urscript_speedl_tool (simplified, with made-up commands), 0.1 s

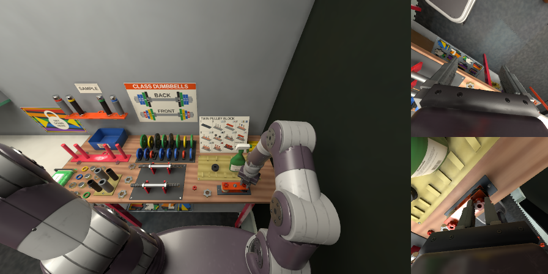R 217 712 356, 0 100 0, 85 0 -53, 24. L -401 636 142, 1 100 0, -91 0 -42, 94. Base. Camera 1539, 0 70 71, 100 0 0

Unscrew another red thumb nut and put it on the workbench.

right: speedl(in_tool([0.000, 0.000, 0.000, 0.00, 0.00, 1.13]), a=5)
right: rq_move(159)
left: speedl(in_tool([0.000, 0.000, 0.000, 0.00, 0.00, 0.00]), a=5)
left: rq_move(0)
set_base([0.000, 0.000, 0.00])
